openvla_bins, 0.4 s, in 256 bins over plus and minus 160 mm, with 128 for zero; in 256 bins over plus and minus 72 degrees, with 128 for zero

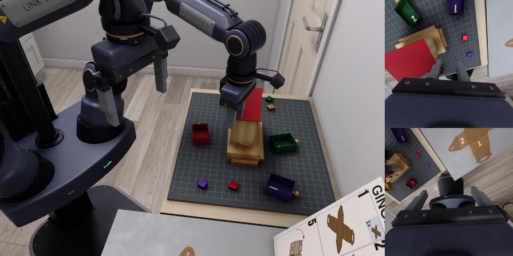R -96 -48 527, 1 75 66, -61 53 -59, 110. L 112 -24 784, 0 74 67, -53 57 -63, 37. Base. Camera 700, -1 -75 -66

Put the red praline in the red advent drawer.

128 128 128 128 128 128 255 129 208 140 128 122 122 85 128 128 128
